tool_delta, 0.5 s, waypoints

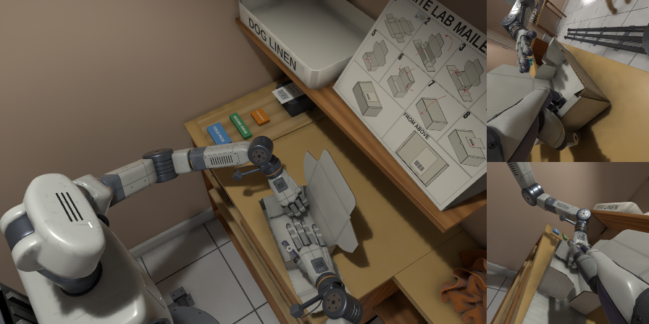R 80 1034 398, -19 88 43, -24 -46 85, 29, tips 55 104 74, 27 143 97, 4 153 102, -17 142 101, -40 123 85. L 66 1074 596, 32 94 14, -34 -2 94, 47, tips 15 -16 124, 20 -76 125, 4 -78 126, -12 -78 122, -28 -80 110. Base. Camera 1894, -6 81 58, 100 8 0

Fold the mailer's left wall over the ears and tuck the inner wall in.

R497507556501495497499t500500500i500500501m500499500r499503496l500499500 L503500507499500500501t499500499i503494501m500502500r500500500l500500500 B500500500
